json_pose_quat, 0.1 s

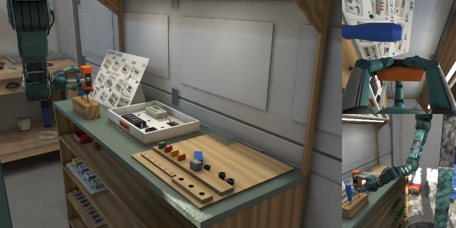R 394 494 1031, 100 -5 0, -2 -49 87, 41, tips 0 -23 148, 18 10 148, -37 21 153. Base. Camera -148 -1057 1389, 52 79 -32, 83 -56 -1
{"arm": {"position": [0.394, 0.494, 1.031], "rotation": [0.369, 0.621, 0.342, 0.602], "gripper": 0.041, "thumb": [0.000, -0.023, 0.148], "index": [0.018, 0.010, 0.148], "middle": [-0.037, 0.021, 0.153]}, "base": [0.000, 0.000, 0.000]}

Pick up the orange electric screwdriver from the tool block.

{"arm": {"position": [0.399, 0.491, 1.072], "rotation": [0.369, 0.620, 0.340, 0.603], "gripper": 0.026, "thumb": [0.000, -0.021, 0.147], "index": [0.012, 0.007, 0.145], "middle": [-0.011, 0.006, 0.144]}}
